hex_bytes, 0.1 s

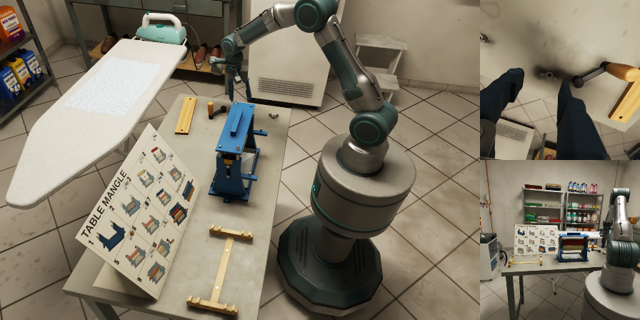R -12 844 1236, 0 100 0, -100 0 5, 60. Base. Camera 919, 1 71 71, 100 -2 0

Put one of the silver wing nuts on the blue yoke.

801800890800800800542800800800
